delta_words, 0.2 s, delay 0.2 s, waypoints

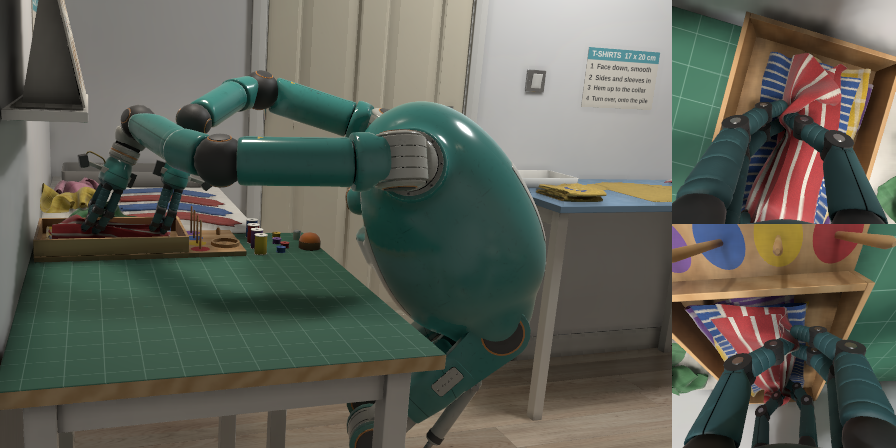R -359 357 1482, -29 95 -11, 32 -1 -95, 0, tips 0 3 142, 12 15 145, -12 14 146. L -487 354 1438, -36 91 -22, -52 -1 85, 0, tips 0 8 146, 12 -4 148, -12 -5 147. Base. Camera 412, 1 22 98, 100 -6 0

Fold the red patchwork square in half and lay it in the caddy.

R right 2 near 3 tipaway 12 tipleft 4t500518489i500488495m500482492 L right 1 up 1 near 7 tipaway 11 ccw 10 tipleft 8t500474484i500523487m500520489 B500500500
